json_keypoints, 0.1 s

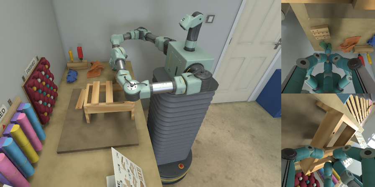R 432 -258 254, 5 72 -69, 5 69 72, 23, tips 0 -18 133, 17 9 133, -18 10 133. L 433 -244 280, -4 -65 -76, 89 32 -33, 3, tips 0 9 146, 9 -5 147, -7 -4 146. Base. Camera 555 828 900, -22 -75 -63, -97 24 6
{"right": {"points": [425.6, -344.1, 337.8, 431.0, -273.0, 239.0, 433.3, -243.2, 269.9], "thumb": [0.0, -18.4, 132.8], "index": [16.7, 9.5, 132.7], "middle": [-18.2, 10.4, 132.9]}, "left": {"points": [438.7, -165.6, 371.1, 443.6, -240.4, 276.7, 423.2, -247.7, 284.2], "thumb": [0.0, 9.3, 146.5], "index": [9.1, -4.8, 146.7], "middle": [-7.5, -4.4, 146.0]}, "base": [0.0, 0.0, 0.000]}

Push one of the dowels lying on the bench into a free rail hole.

{"right": {"points": [424.6, -355.5, 334.7, 430.0, -283.7, 236.5, 432.2, -255.2, 266.1], "thumb": [0.0, -18.3, 132.8], "index": [16.1, 9.4, 132.6], "middle": [-16.0, 9.3, 132.8]}, "left": {"points": [438.6, -165.8, 371.1, 442.3, -241.1, 277.2, 424.5, -247.4, 283.7], "thumb": [0.0, 1.2, 142.5], "index": [-2.0, 1.4, 140.5], "middle": [1.8, 0.9, 140.7]}, "base": [-0.1, 0.0, 0.000]}
